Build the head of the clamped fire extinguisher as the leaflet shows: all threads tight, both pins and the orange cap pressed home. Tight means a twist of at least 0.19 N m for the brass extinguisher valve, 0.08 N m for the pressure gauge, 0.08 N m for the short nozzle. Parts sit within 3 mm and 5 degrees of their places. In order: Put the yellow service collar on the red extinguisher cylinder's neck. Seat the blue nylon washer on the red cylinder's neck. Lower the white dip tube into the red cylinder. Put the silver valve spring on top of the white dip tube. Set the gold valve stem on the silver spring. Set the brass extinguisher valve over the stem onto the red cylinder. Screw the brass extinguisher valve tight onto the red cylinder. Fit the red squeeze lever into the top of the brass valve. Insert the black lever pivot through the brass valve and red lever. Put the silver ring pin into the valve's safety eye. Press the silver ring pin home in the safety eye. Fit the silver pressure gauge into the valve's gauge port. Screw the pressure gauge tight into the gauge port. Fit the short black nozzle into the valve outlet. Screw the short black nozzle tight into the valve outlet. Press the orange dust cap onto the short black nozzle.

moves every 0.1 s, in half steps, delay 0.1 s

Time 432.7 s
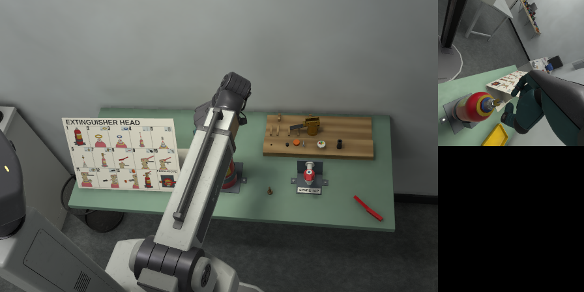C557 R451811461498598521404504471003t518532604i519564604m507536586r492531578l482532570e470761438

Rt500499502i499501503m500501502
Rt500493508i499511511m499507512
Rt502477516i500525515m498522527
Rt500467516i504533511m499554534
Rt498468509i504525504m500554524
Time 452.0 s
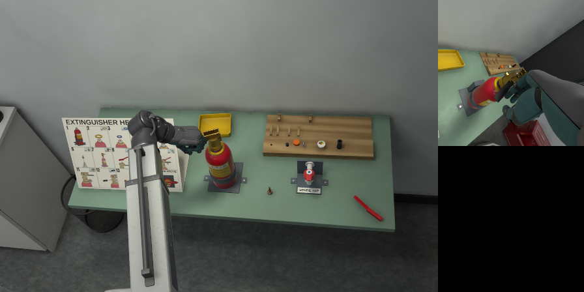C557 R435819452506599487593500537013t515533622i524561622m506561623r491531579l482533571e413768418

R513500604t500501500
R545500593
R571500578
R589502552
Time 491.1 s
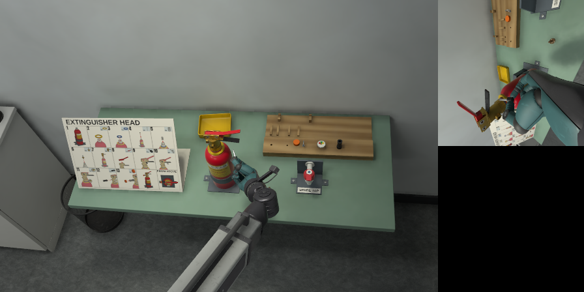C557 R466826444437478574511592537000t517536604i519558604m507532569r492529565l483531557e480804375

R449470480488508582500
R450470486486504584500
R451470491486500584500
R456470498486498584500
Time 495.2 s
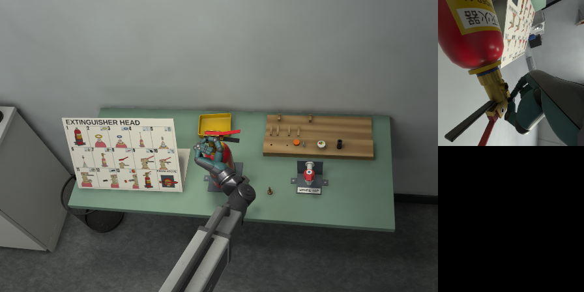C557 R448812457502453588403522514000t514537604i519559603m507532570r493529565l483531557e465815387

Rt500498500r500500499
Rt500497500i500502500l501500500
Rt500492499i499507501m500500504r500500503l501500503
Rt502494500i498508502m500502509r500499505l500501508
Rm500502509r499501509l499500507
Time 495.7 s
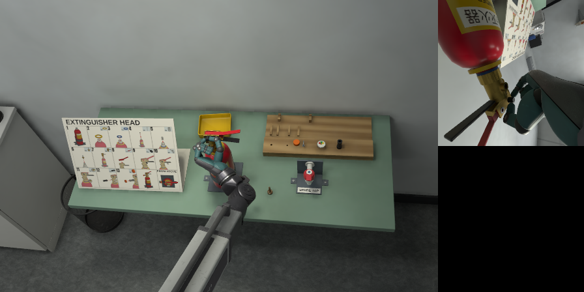C557 R448812457502453588403522514000t514532604i519562603m507532571r493529566l483530557e465815387

R501500498t502500500i499501501m500503507l499502509
R500500487t502500500m499502505
R497502475r500501503l500501506
R497500469m500501503r500501502
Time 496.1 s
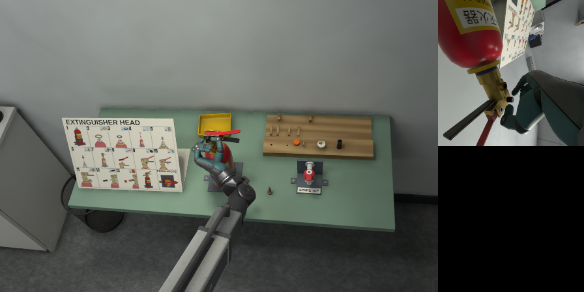C557 R448812456502453588403522514007t517529604i518567605m507535581r492530575l482532567e465815386

R498500470m500501503r500501502l500501502
R499502482l500501501
Rm500501502
Rm500500502
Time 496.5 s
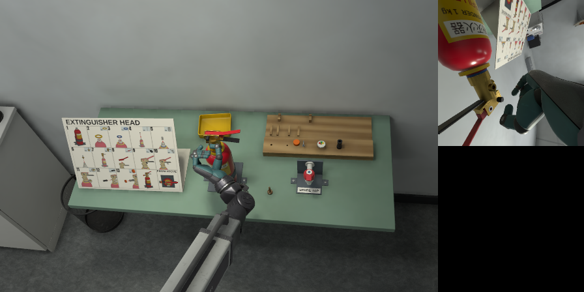C557 R447812450502453588403522514008t518529604i518567605m506536584r492531578l482532570e464815380

R503500503
hold
Rm500500501
Rt500500501i500501502
Rt500494508i498509510
Rt502482515i497523515
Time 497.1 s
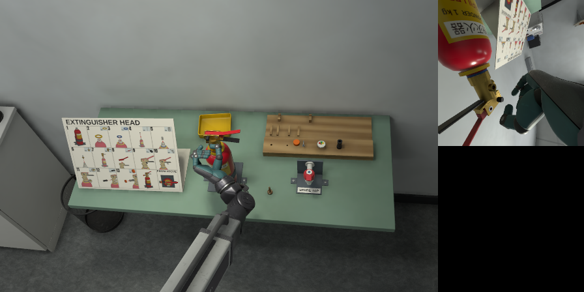C557 R448812450502453588403522514009t518528605i518567606m506536587r492531578l482532570e464815380

Rt500470516i498529511
Rt498471510i500524504
Rt497479503
Ri501507498
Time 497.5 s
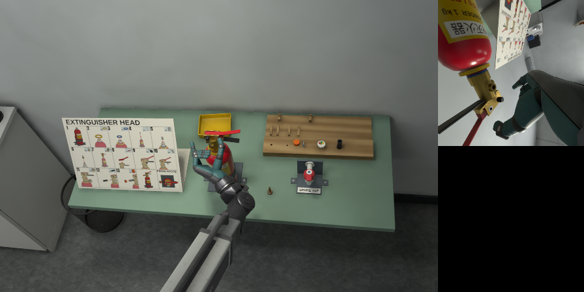C557 R448812450502453588403522514056t517497622i515599620m506536587r492531578l482532570e464815380

hold
Rt499498500
R509508495499502502500t499504500i500496501
R525522484496506502500t499508500i499493502
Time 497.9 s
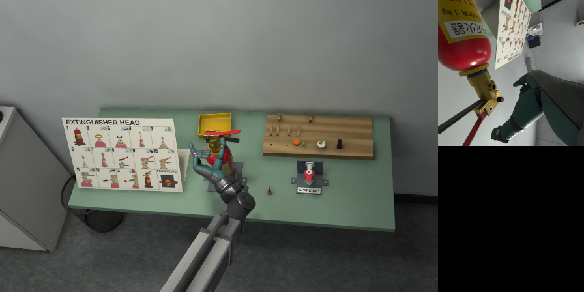C557 R448812450502453588403522514065t515490622i516603619m506536587r492531578l482532570e464815380

R540536463492510504500t500511500i500490503
R550548435488514506500t500511500i500493502
R561556424486518504500t500511500i500493502
R573562428487520497500t500511500i500492501
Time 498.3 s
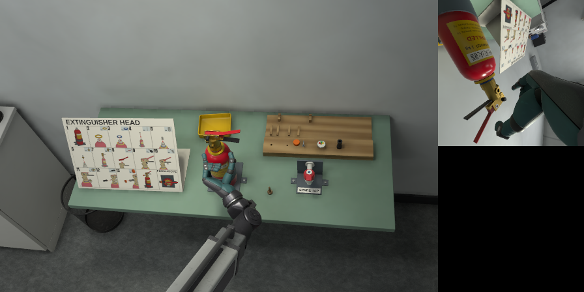C557 R457821439511459591404520521047t515503622i516593622m506536587r492531578l482532570e467819370

R575560448489516476500t500509500i500490501
R570550474491510444500t500507500i500490501
R564540497492504424500t500505500i500490501
R559534509494498418500t500504500
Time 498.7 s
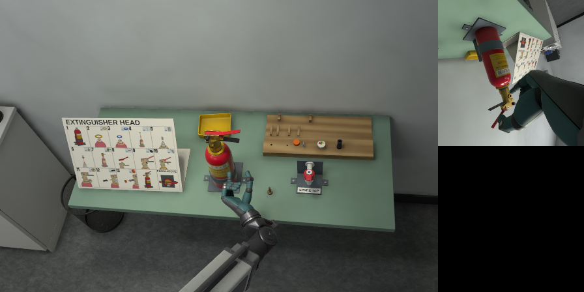C557 R472833430509462592416547527030t515514622i516581623m506536587r492531578l482532570e475822358

R554530515495492417500t500504500i500495500
R553526520497486418500t500506500i499496500
R552522524496484419500t500497500i500494500
R551522529497482421500t501504498i501486498m500500498r500500498l501500499
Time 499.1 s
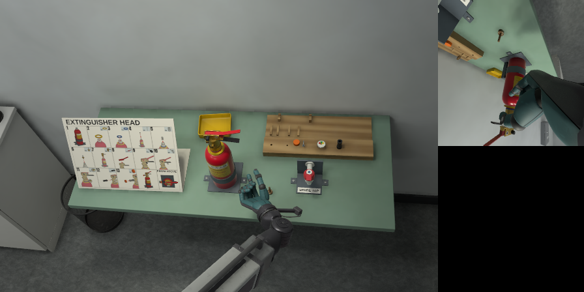C557 R483839433478468592459589521021t515520622i515574623m506536587r492531578l482532570e487818362

R548520533497478421500t500498500i500499500m500501500r499500500l500500501
R548516536496474422500t500502500
R546514539496472422500t499503500m500500501r500500501l500500501
R544516541495470424500t500505500
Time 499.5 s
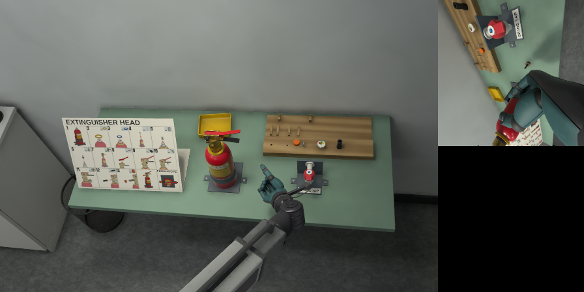C557 R492844440448492585513598517020t515519622i515571623m506537587r491531578l481532570e496813371

R540516543495468427500
R541514545495464427500
R539512547493462425500
R538512549492462427500
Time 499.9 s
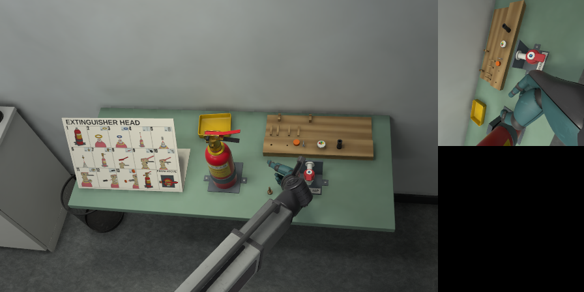C557 R501849448433530568559577524016t515524622i515572623m506536587r491531578l481532570e501807384

R535514552490460430500
R534516553488458432500
R531514553488456432500
R530516555487456433500
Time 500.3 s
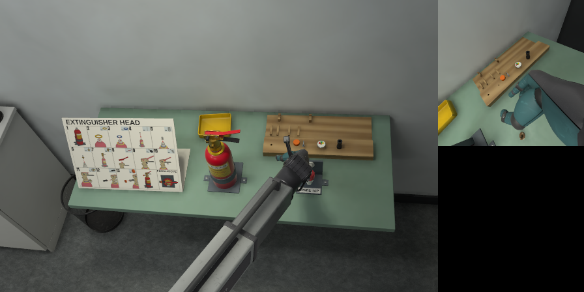C557 R509853459442569544581541543015t515524622i515572623m506536587r491531578l481532570e503803400

R527518555486454435500
R527518555484452433500
R526520554481452434500
R523522554480452435500
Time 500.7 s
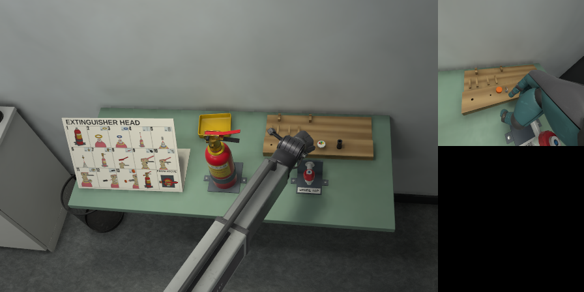C557 R517858469473595518572508569015t515524622i515572623m506536587r491531578l481532570e501803416

R521524553479452437500
R520528552478452438500
R518530545475452439500
R513532538474452440500
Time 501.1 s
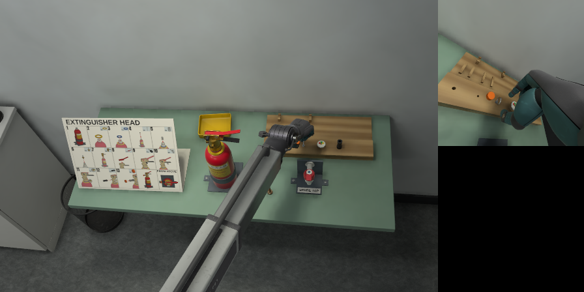C557 R523863480517599499541494591015t515524622i515572623m506536587r491531578l481532570e497807431

R509534528478458451500
R503534515484472466500
R501526506489486481500
R500514500495494493500
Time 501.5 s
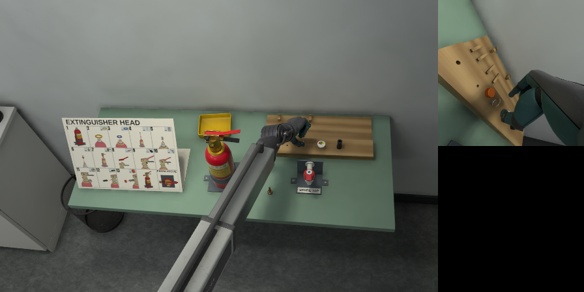C557 R526870485549587493514500599015t515524622i515572623m506536587r491531578l481532570e492816439

hold
R500498500502500501500
hold
R502506501
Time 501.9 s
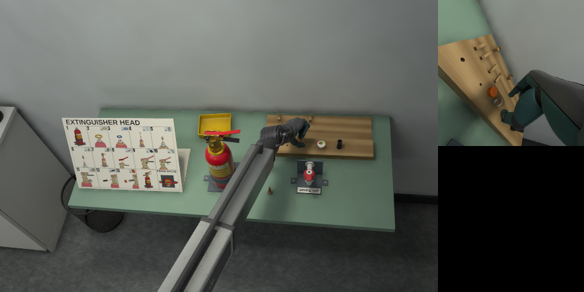C557 R526871485550586493513501599015t515524622i515572623m506536587r491531578l481532570e491818439

R503520500
R503530500502500501500
R500532500
R500524500
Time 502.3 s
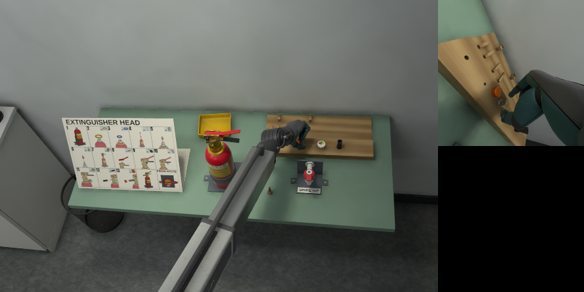C557 R526876485550587493513500599015t515524622i515572623m506536587r491531578l481532570e492821439

R500510500
hold
hold
hold
R502502501502502501500t500501500i500494499
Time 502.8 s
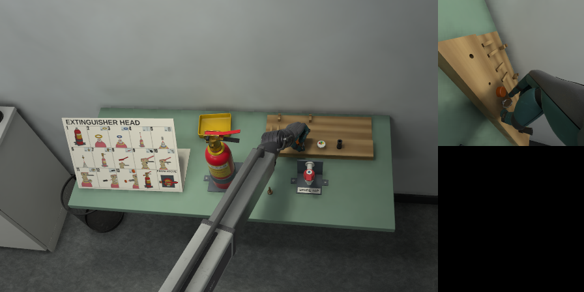C557 R526878485550587494513500599015t515524622i515572623m506536587r491531578l481532570e492824439

Rt500504500i501491499
R503502500500502500500i500494499
Rt500504500i500499500
Rt499504500i499504500
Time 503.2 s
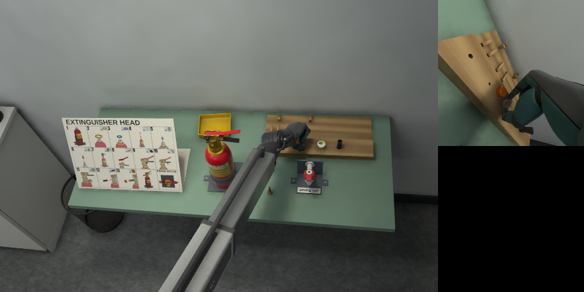C557 R526878485549587493514500599009t515527622i516565622m506536587r491531578l481532570e492824439

Rt500504500i500505501
Rt500505500
Rt500505500i500503500
Rt500501500i500498500
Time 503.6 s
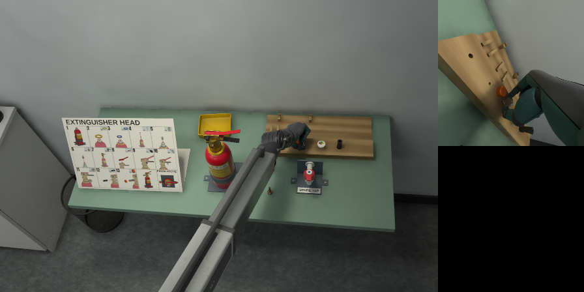C557 R526878485549587493514500599007t515531622i515570623m506536587r491531578l481532570e492824439

Rt500504498i500493499m500499498r500500497l501500499
Rm500498496r500499496l501499497
Rt501505498i501494499m500498496r500499496l502499496
R500498500m500498496r500499496l501499496
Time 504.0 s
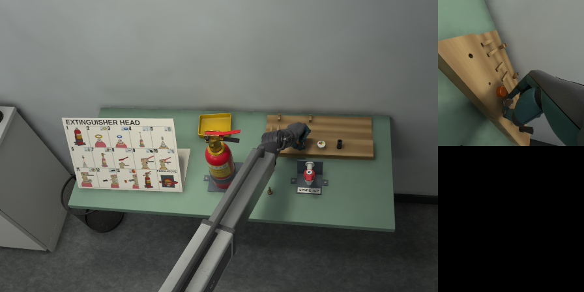C557 R526878485549587493514500599005t515532622i515567623m507535584r492531576l482532568e492824439

R500486500m500499496r500499496l501500497
R500470500t500505499r500499496
R501456498504500501500
R498448496512498502500
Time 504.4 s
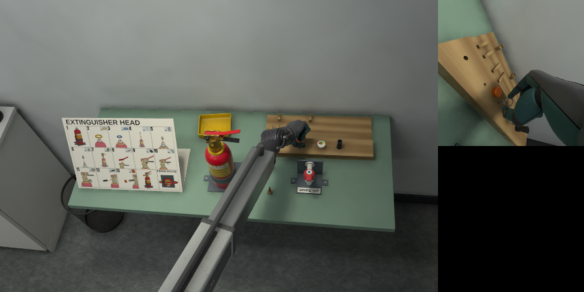C557 R526874485549587494514499599004t515532622i516567623m507534580r492530572l483531564e491821439

R488438483530492504500
R475430470552488503500
R462426454563484495500
R447424445567480484500
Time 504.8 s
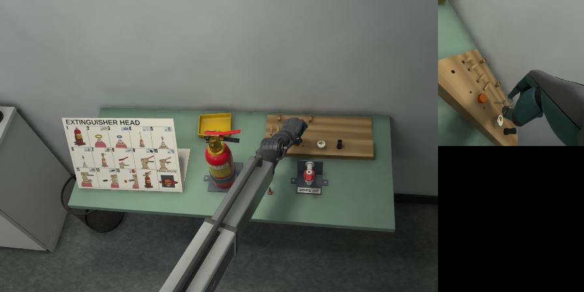C557 R522860482548585521508472596004t515532622i516567623m507534580r492529572l483531564e490815426

R433424436568482483500
R424426431572486486500
R419430432575496493500
R416434432575506499500
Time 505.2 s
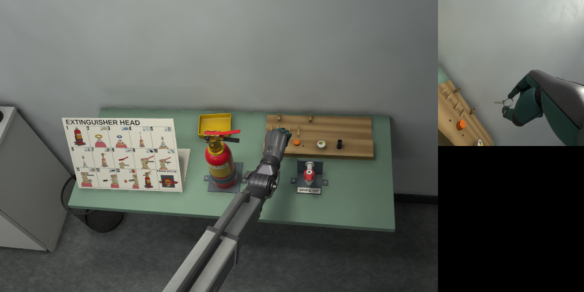C557 R507842469551557565493428569004t515532622i516567623m507534580r492529572l483531564e479820399

R414440431572514499500
R411446431567520500500
R407450433561524500500
R405454434553524501500
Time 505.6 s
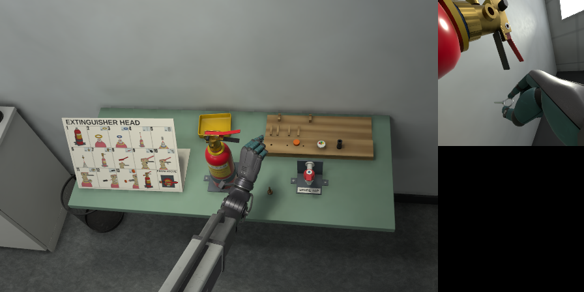C557 R488827455560519578498403525004t515532622i516567623m507534580r492529572l483531564e459829387

R401458435537516502500
R398462439524506502500
R396466444513494500500
R400472458503486500500
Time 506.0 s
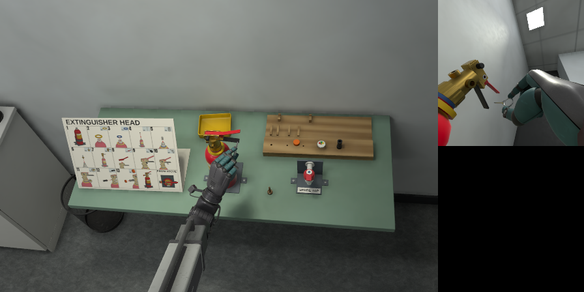C557 R466817441566501575500400501004t515532622i516567623m507534580r492529572l483531564e437830381

R430484495500488500500
R463494530503492500500
R488502531
hold
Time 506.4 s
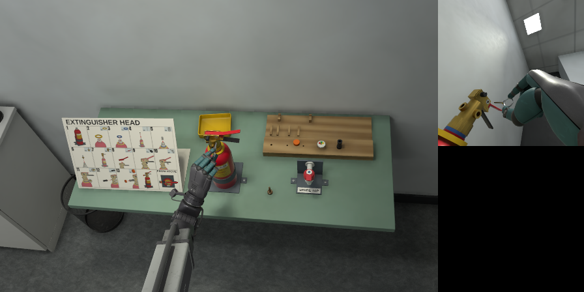C557 R453814441561500579500400499004t515532622i516567623m507534580r492529572l483531564e426827378

R502500501
hold
R503500503
R504502511504502501500
R505504519509504502500
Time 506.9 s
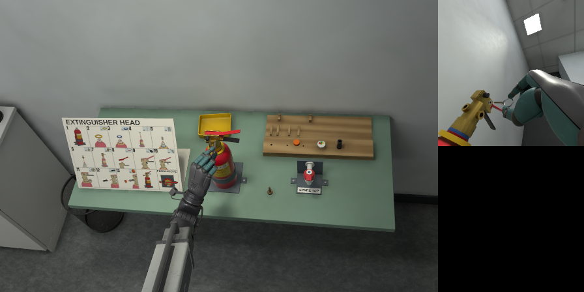C557 R453814442560500580500400499004t515532622i516567623m507534580r492529572l483531564e426828379

R505504522507502503500
R505500519
R505500517
R504500514
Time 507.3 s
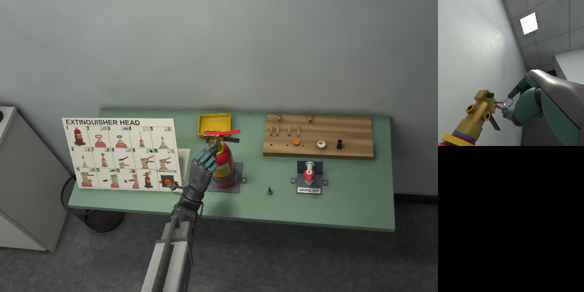C557 R454814446562497579502400494004t515532622i516567623m507534580r492529572l483531564e426830385

R502500510
Rt502505499i500496500m500500498r500500498l501500500
hold
hold
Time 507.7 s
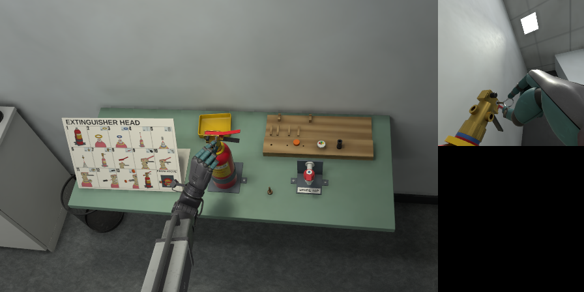C557 R454814447562497579502400495004t515532622i516567623m507534579r492529572l483531564e426830386

hold
hold
R505502504
hold
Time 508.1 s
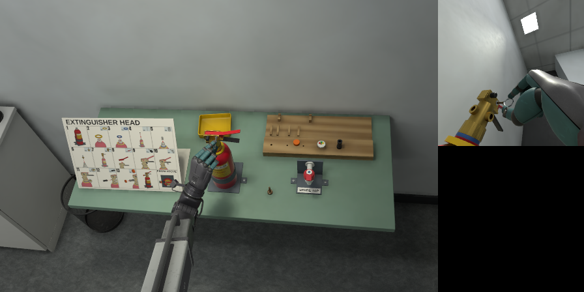C557 R454814447562497579502400495004t516532622i515567623m507534578r492529571l483531563e426830386

hold
hold
R503500500t500502500i500498500r500500499
Rt499500500i500501500r500500501
Rt500499500r499500500
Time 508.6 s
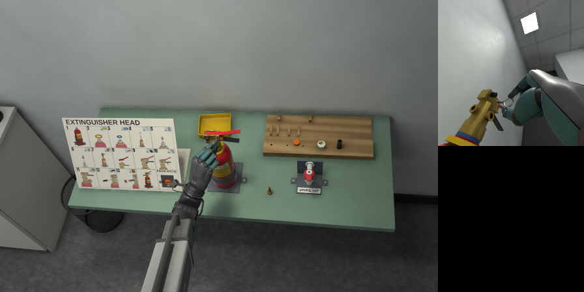C557 R454814447562497579502400495004t515531622i515567623m507534578r492530571l483531563e426830386

Ri500501500r500500499
Rt501499500i500501500r500500499
Ri500502500
Rt500495500i500505500m500500501l500500501
Rt500494500i500503500m500501503r500501503l500500502
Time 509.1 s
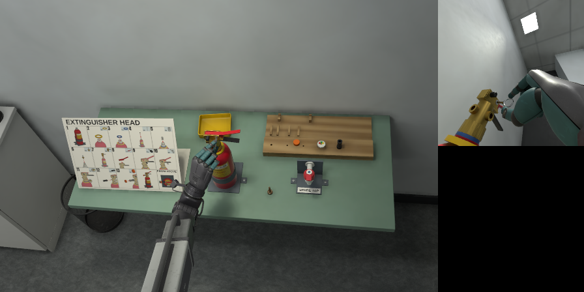C557 R454814447562497579502400495007t516530622i515569623m507534578r492530572l483531564e426830386

Rl500500504
R501500498t500498500m500501503r499501503l500500504
R502502488498492499500m500501503r499501503
R502502478497484500500m500501503r499501503l500501502
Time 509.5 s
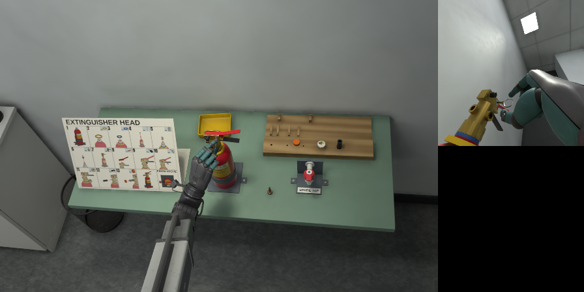C557 R454814447561497579501400495014t515524622i515572623m507535581r492531575l482531567e426830386

R503506477497478500500m500501503l500501502
R504510483497474500500m500501503r500500501l500501502
R506514487496472499500l500501502
R507516488494472501500m499500502
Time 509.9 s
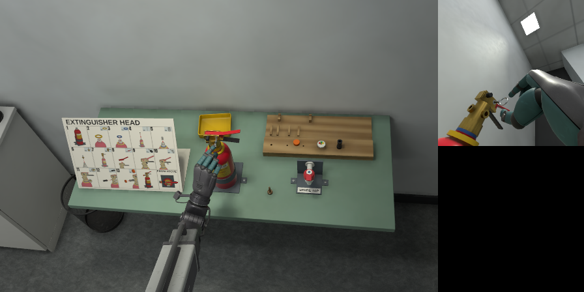C557 R453816443546499589502400497015t515524622i515572623m507536585r491531578l482532569e431830378

R506516492496474502500
R507516498497476500500m500500501
R507512508497484500500
R505506517500492500500
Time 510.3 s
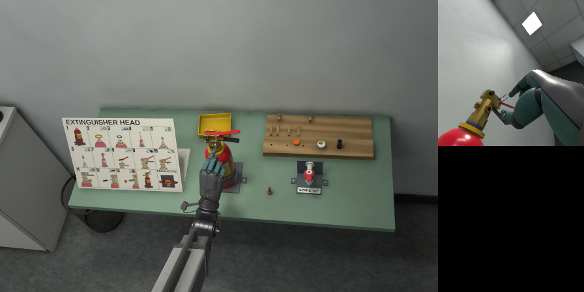C557 R454819441529501596502400501015t515524622i515572623m506536587r491531578l482532570e439831373

R504502521500498500500
R504500521
R503500518i500499500
R503502518
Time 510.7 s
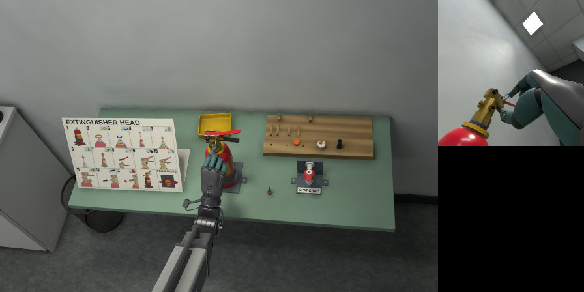C557 R454819445528501596502400500015t515524622i515571623m506536587r491531578l482532570e440832376

R505502519
R505502519
hold
R504502514
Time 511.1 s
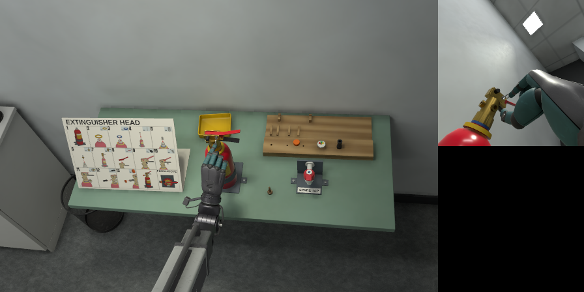C557 R454819447528500596502400500015t515524622i515571623m506536587r491531578l482532570e440832378

hold
hold
R504502501i501500500
R506500492
R515492494
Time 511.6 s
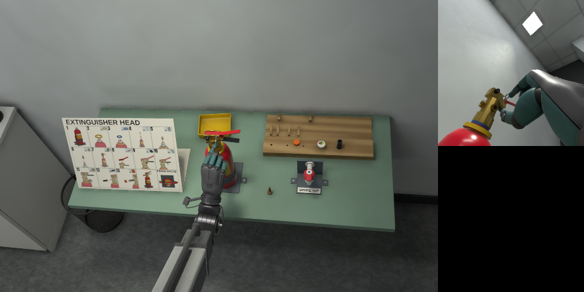C557 R454820446528500596502400500015t515524622i515571623m506536587r491531578l482532570e440832378

R523488500
R518490512
R509496520
R502498517
